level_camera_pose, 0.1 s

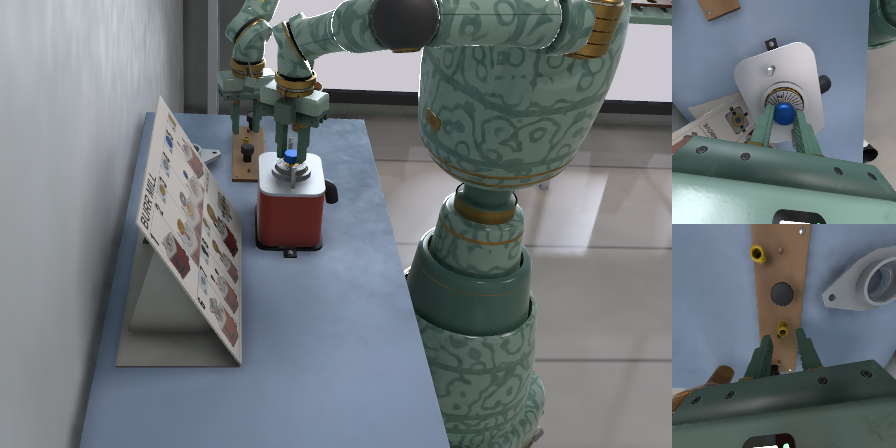R -120 838 1669, 0 100 0, -94 0 -35, 33. L -17 739 1382, 1 100 0, 91 -1 -42, 28. Base. Camera 1677, 4 54 84, 100 -8 0
R470710667500600500406500465033 L496685595501600500591499458028 B500500500

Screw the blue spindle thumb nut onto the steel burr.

L496685595501600500591499458021
